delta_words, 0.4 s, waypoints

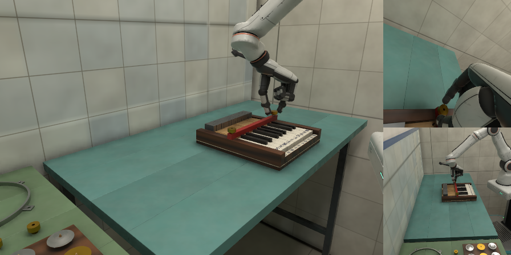R 304 255 978, 4 100 3, 96 -4 28, 15, tips 20 40 177, 25 89 178, 10 63 98, -14 59 89, -30 58 80. Base. Camera 350, 0 31 95, 100 1 0

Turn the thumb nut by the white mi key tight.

R right 0 close 15t487514499i514485498m500500499r500500500l500500500 B500500500
